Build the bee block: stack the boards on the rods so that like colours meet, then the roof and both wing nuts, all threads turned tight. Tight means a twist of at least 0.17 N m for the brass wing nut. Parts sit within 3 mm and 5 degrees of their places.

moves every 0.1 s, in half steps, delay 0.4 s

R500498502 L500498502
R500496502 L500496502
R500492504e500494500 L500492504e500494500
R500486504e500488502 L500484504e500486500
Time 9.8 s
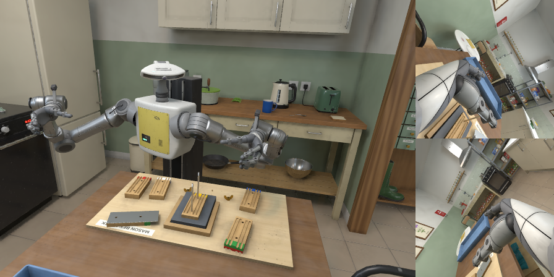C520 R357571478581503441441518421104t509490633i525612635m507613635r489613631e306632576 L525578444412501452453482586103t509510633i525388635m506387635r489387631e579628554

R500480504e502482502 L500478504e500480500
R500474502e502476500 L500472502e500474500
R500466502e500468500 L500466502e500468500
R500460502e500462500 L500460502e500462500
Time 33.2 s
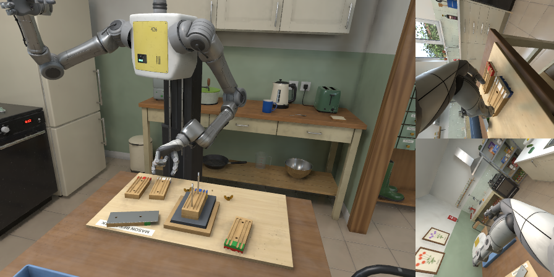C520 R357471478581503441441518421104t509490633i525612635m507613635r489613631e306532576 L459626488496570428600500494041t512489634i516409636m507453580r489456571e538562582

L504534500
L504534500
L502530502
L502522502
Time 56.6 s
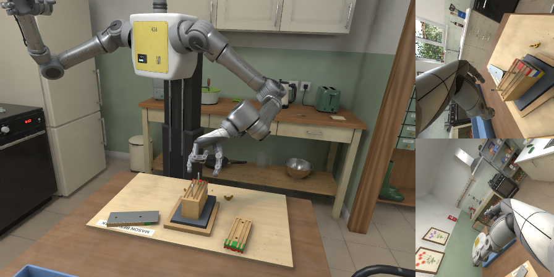C520 R357471478581503441441518421104t509490633i525612635m507613635r489613631e306532576 L504595433488587451597501476047t512493634i517406635m507453580r489456571e572543523

L570552456535506487500
L553560465531506487500
L538568475525506488500
L519568488517504489500
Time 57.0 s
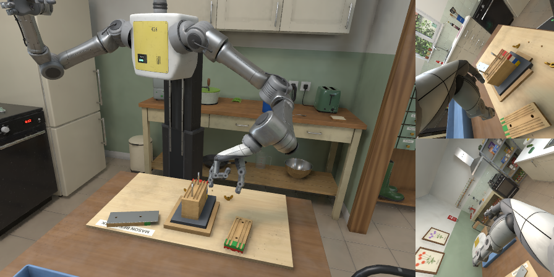C520 R358471478581503441441518421104t509490633i525612635m507613635r489613631e306532576 L523605422491597478595502470047t512493634i517406635m507453580r489456571e568538502

L506560499511502493500
L500544504505502494500
L498524504
L498510504
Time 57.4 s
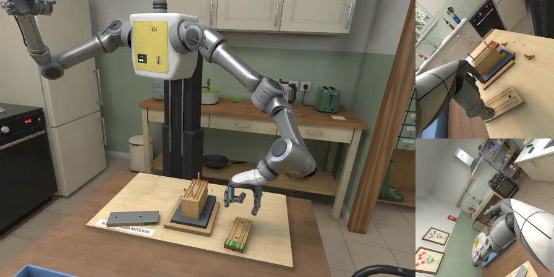C520 R358471478581503441441518421104t509490633i525612635m507613635r489613631e306532576 L532617417497600497594502467047t511493634i517406635m507453580r489456571e559539487

hold
hold
L500498502
hold
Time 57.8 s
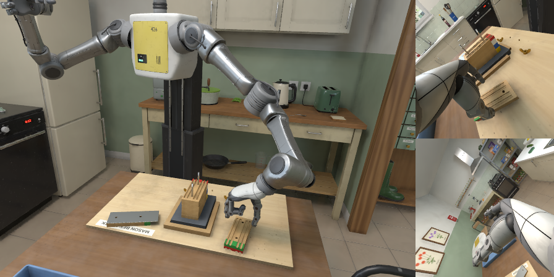C520 R358471478581503441441518421104t509490633i525612635m507613635r489613631e306532576 L533625416500600500594500466047t511493634i517406635m507453580r489456571e551542481

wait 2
L500504502
L500514502
L498524502
L500532502
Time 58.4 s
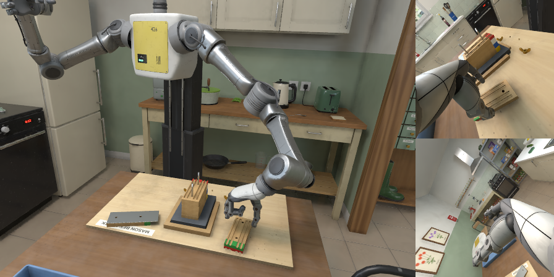C520 R358471478581503441441518421104t509490633i525612635m507613635r489613631e306532576 L533626416500600500594500466047t511493634i517406635m507453580r489456571e551543481

L500532502
L500528504
L500518502
L500510504
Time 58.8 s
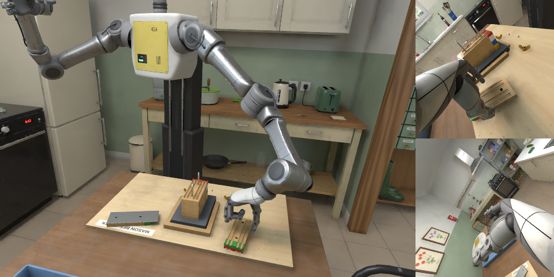C520 R358471478581503441441518421104t509490633i525612635m507613635r489613631e306532576 L533631416500600500594500466047t511493634i517406635m507453580r489456571e547545479

hold
hold
hold
hold
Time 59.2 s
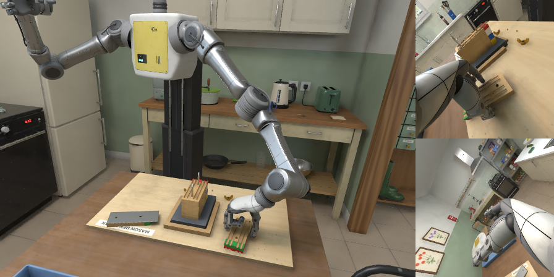C520 R358471478581503441441518421104t509490633i525612635m507613635r489613631e306532576 L533636416500600500594500466047t511493634i517406635m507453580r489456571e543547476

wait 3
Lt500497500i499503500
Lt501494500i500507500
Lt502491500i500510500
Lt502490500i500511500
Lt500498500i500503500
Lt500492499i501509499m500500498r500500499
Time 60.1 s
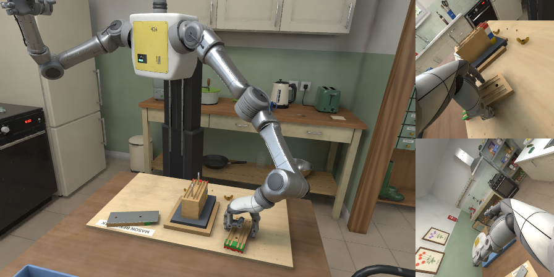C520 R358471478581503441441518421104t509490633i525612635m507613635r489613631e306532576 L533636416500600500594500466045t512492634i516407635m507453580r489456571e543547477

Lt501482498i502518497m500500496r500500497
Lt501476496i502523495
Lt501477496i502522496m500500497r500500497
Lt501475495i502525495m500500497r500500497
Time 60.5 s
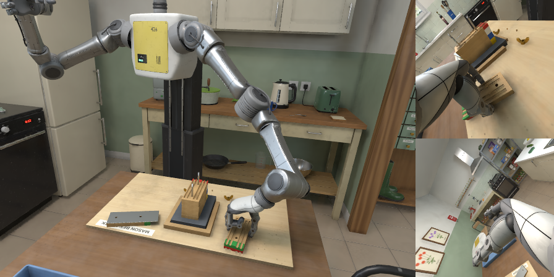C520 R358471478581503441441518421104t509490633i525612635m507613635r489613631e306532576 L533636416500600500594500466035t513486634i516415636m507453580r489456571e543547477

Lt501475495m500500497r500500497
Lt501475495m500500497r500500497
Lt501475496m500500497r500499497
L498490502t501476496m500500497r500499497
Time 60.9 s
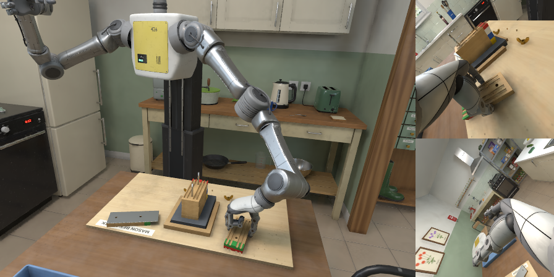C520 R358471478581503441441518421104t509490633i525612635m507613635r489613631e306532576 L533637416500600500594500466033t513484634i517416635m507453576r489456567e543547477

L498480502t501476495m500500497r500499497
L500460504t501475495m500499497r500499498
L500440504t501475495
L500422504500504500500t501475495m500499498r500498499e537478515
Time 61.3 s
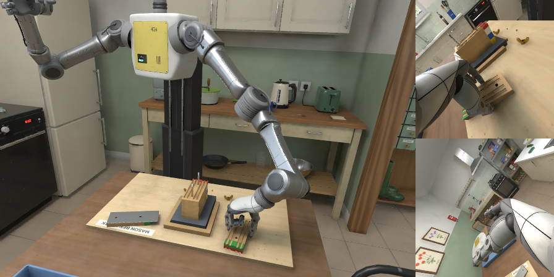C520 R358471478581503441441518421104t509490633i525612635m507613635r489613631e306532576 L533636416500600500594500466033t513484634i516416635m507453571r489456563e543547477

L500414504502510502500t501475495m500499499e532470507
L500416502502520502500t501475495e523462492
L500424502500532500500t501475495e512462481
L498438504500542500500t501475495
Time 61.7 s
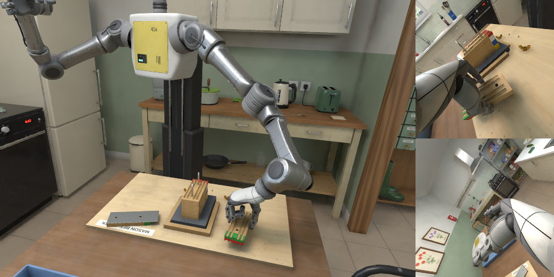C520 R358471478581503441441518421104t509490633i525612635m507613635r489613631e306532576 L533624416501600500594499465033t513484634i516416635m507452568r489454561e552542481

L493452505502552502500t501475495
L487464511502558500500t501475495
L481470512500558500500t501475495
L474476518500560500500t501475495
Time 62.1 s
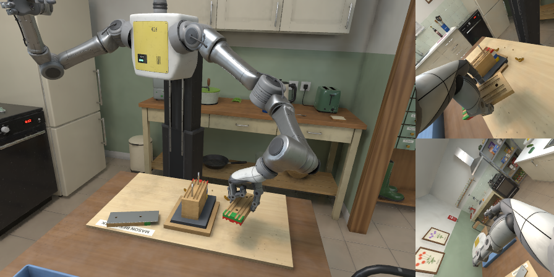C520 R358471478581503441441518421104t509490633i525612635m507613635r489613631e306532576 L532608416500600499583499444034t513484634i516416635m507451568r489453560e556534479

L470480519502560500500t501475495
L466484521502560500500t501475495e488474475
L466484521500558500500t501475495e493462471
L466482523500558500500t500475495e492464473
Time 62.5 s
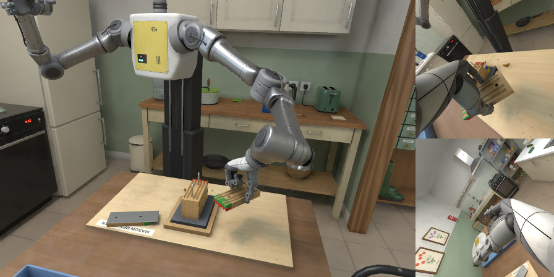C520 R358471478581503441441518421104t509490633i525612635m507613635r489613631e306532576 L529602419500600499551499414034t513484634i516416635m507451568r489453560e554529473

L466482523502558502500t500475495e488466473
L466482523502558502500t500475495e486470473
L466482521500558500500t500475495e484468473
L468484523500560500500t500475495e484476476
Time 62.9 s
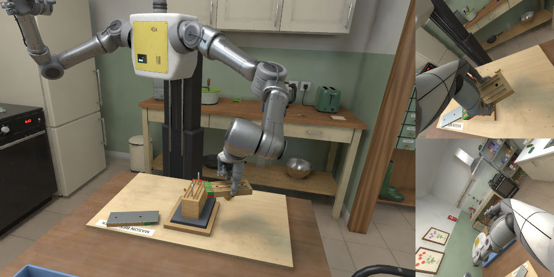C520 R358471478581503441441518421104t509490633i525612635m507613635r489613631e306532576 L522599422500600499514499401034t513484634i516416635m507451568r489453560e553524470

L466482523502560500500t500475495e482474476
L466484523502558500500t500475495e482474476
L466482521500556500500t500475495e484482480
L466482521500558500500t500475495e484480480
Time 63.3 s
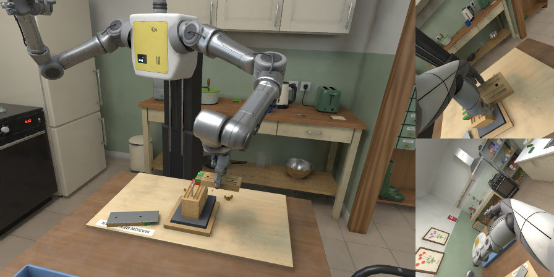C520 R358470478581503441441518421104t509490633i525612635m507613635r489613631e306532576 L515596427500600500469500405034t513484634i516416635m507451568r489453560e552516465

L468484523502558500500t500475495e480478478
L468484523502558500500t500475495i503525495e480482480
L466482521502558500500t500475495
L468484521500558500500t500475495
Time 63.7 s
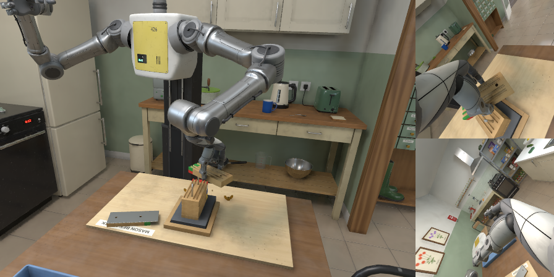C520 R358471478581503441441518421104t509490633i525612635m507613635r489613631e306532576 L508593431500600500431500428034t513484634i516416635m507451568r489453560e549510461

L470490521500558500500t499475495
L474498518500554500500t499475495
L481510514502550500500t499475495
L485518509502544500500t500475495
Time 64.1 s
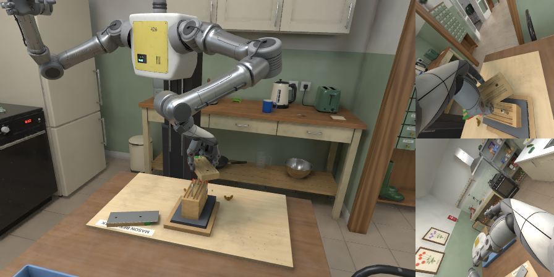C520 R357471478581503441441518421104t509490633i525612635m507613635r489613631e306532576 L500590436500600501406500466034t513484634i517416635m507451568r489453560e546505457

L493524507500534500500t500475495
L498524504500520502500t500475495
L500518504500510502500t500475495
L500510502t500475495
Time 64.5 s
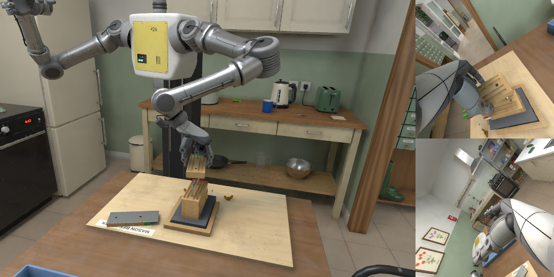C520 R357471478581503441441518421104t509490633i525612635m507613635r489613631e306532576 L495592439501600502401500510034t513484634i517416635m507451568r489453560e543505455

L500502502t500475495
Lt500475495
Lt500475495
Lt500475495
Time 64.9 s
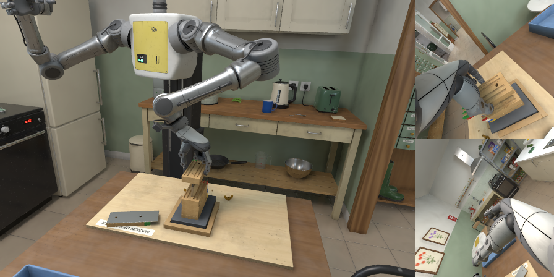C520 R358471478581503441441518421104t509490633i525612635m507613635r489613631e306532576 L495597439500600502402500520034t513484634i517416635m507451568r489453560e543507455

Lt500475495
Lt500475495
Lt500475495
Lt500475495
Lt500475495
Lt500475495
Lt500475495
L500500504t500475495
L500504504t500475495
L500506504t500475495
L500508504t500475495
L500512504t500475495
L500512504t500475495
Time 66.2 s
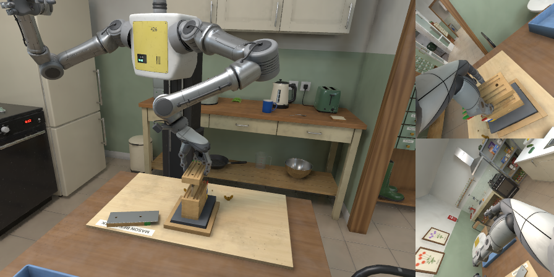C520 R357471478581503441441518421104t509490633i525612635m507613635r489613631e306532576 L495597439500600502402500520034t513484634i517416635m507451568r489453560e543507455

L500508504t500475495
L500504502t500475495
Lt500475495
Lt500475495
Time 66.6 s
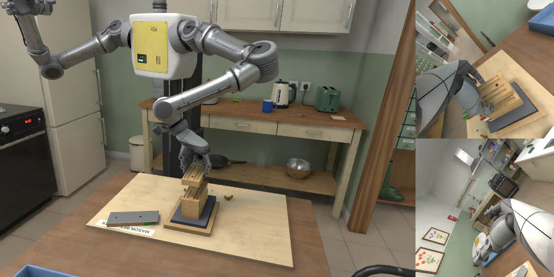C520 R357471478581503441441518421104t509490633i525612635m507613635r489613631e306532576 L495600439500600502402500520034t513484634i517416635m507451568r489453560e543509455

Lt500475495
Lt500475495
L500504504t500475495
L500516504t500475495
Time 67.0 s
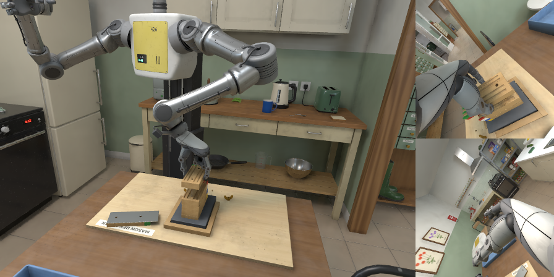C520 R357471478581503441441518421104t509490633i525612635m507613635r489613631e306532576 L495601439500600502402500520034t513484634i517416635m507451568r489453560e542510455

L500532502t500475495
L500544502t500475495
L500542502t500475495
L500526502t500475495
L500512502498500500500t500475495
Lt500475495
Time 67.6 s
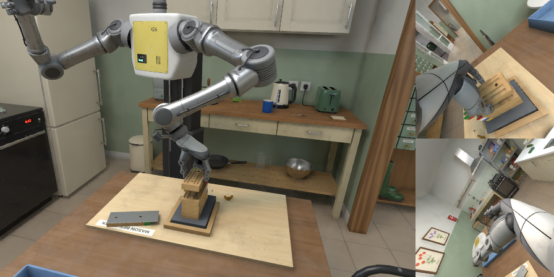C520 R357471478581503441441518421104t509490633i525612635m507613635r489613631e306532576 L495605439500600502402500520034t513484634i517416635m507451568r489453560e542512456

Lt500475495
Lt500475495
Lt500475495
Lt500487498i501513498
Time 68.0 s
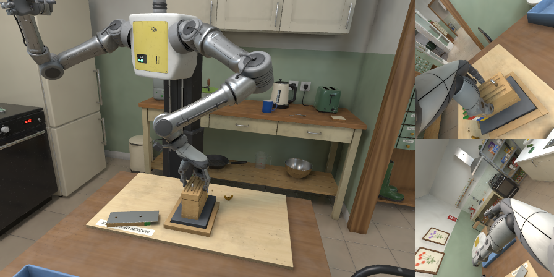C520 R357471478581503441441518421104t509490633i525612635m507613635r489613631e306532576 L495612439500600501402500520034t513484634i517416635m507451568r489453560e540517456

Lt500499500i500501500
Lt500501500i500499500
hold
Lt500501500i500499500
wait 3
L500488504t500502500i500498500
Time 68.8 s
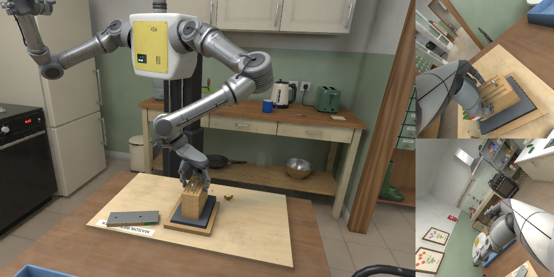C520 R357471478581503441441518421104t509490633i525612635m507613635r489613631e306532576 L495612439500600501402500520038t512487634i517413635m507451568r489453560e540517456

L500476504500498500500t499505500i500494500m500501505r500502504
L500462502504492500500t499506500i500493500m500501506r500503507
L498450500506484501500m500500506r500503507
L492446497508474499500m500500506r500501506
L486452497512464499500m500500506r500500504
L474470494516456501500i499499500m500501505r500500503e472498481
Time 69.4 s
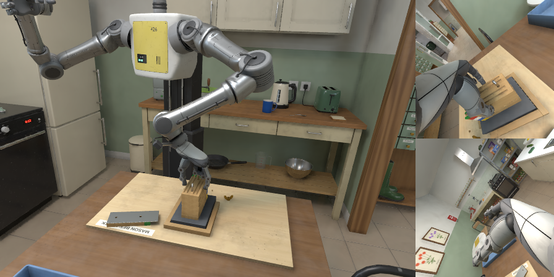C520 R357471478581503441441518421104t509490633i525612635m507613635r489613631e306532576 L495609439500600501402500519041t512488634i517411635m507452569r489454561e540515456

L465490491518452502500e460500474
L455508488518448504500e450514473
L447520485518446506500e449534481
L443524485517448508500
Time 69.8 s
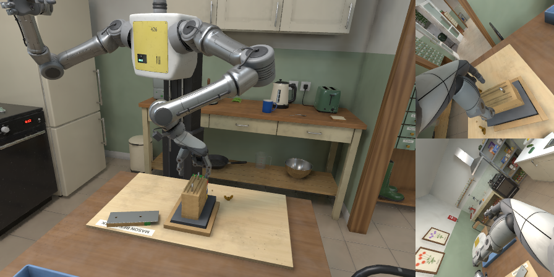C520 R357471478581503441441518421104t509490633i525612635m507613635r489613631e306532576 L493598439499600509400499496047t511493634i517406635m507452578r489456570e539511453

L445528489515448509500
L445528489513448511500
L445528489511448513500
L445530489511448515500
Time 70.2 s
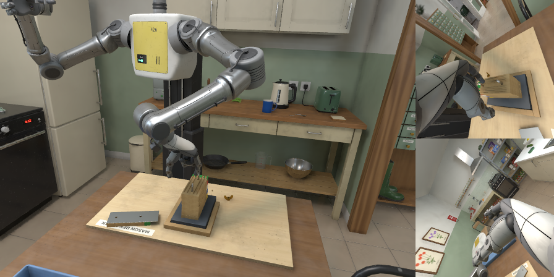C520 R357471478581503441441518421104t509490633i525612635m507613635r489613631e306532576 L483600436492598520408500462047t511493634i516405635m507453580r489456571e531514450

L445530491511448517500
L447530491509446517500
L447530491505446516500
L446530493502448518500
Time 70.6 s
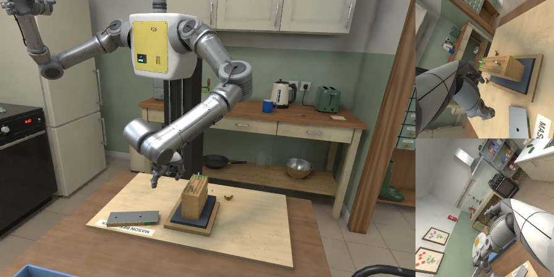C520 R357471478581503441441518421104t509490633i525612635m507613635r489613631e306532576 L468607433473593524434500425047t511493634i516405635m507453580r489456571e522527451

L448532495502448518500
L456536496500450518500
L466540499499456516500
L478538502499466514500
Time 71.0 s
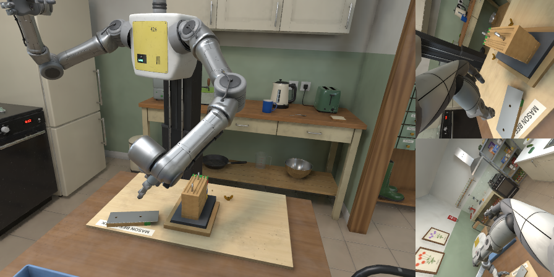C520 R357471478581503441441518421104t509490633i525612635m507613635r489613631e306532576 L455613430454588516468500405047t511493634i516405635m507453580r489456571e520537455

L488532503499476510500
L494524503497486506500
L500516504
L500506502498498502500
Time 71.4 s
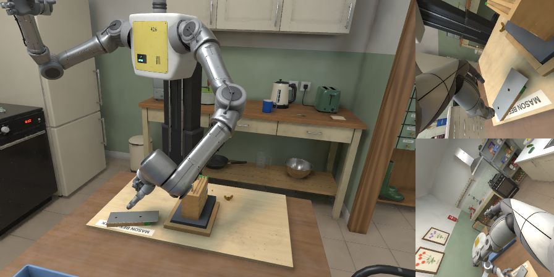C520 R357471478581503441441518421104t509490633i525612635m507613635r489613631e306532576 L446620428443582501500501400047t511493634i516405635m507453580r489456571e522544460

hold
hold
hold
hold
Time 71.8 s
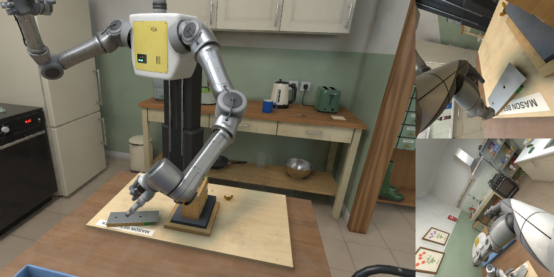C520 R357471478581503441441518421104t509490633i525612635m507613635r489613631e306532576 L444626428439579494512501401047t511493634i516405635m507453580r489456571e522549464

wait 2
L500506504
L502514504
L502526502
L500534502
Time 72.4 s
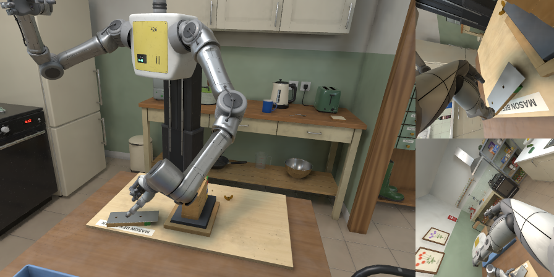C520 R357471478581503441441518421104t509490633i525612635m507613635r489613631e306532576 L444626428439579493512500401047t511493634i516405635m507453580r489456571e523549465

L500534502
L500528502
L500518502
L500508504
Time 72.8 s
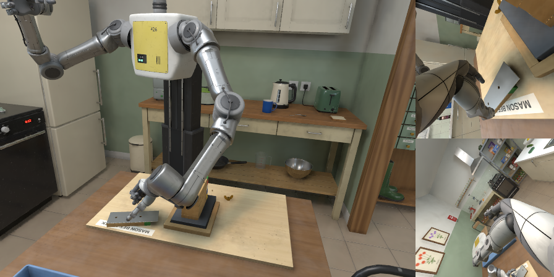C520 R357471478581503441441518421104t509490633i525612635m507613635r489613631e306532576 L444632428439579493512501401047t511493634i516405635m507453580r489456571e519551465

hold
L500498502
hold
L500498502
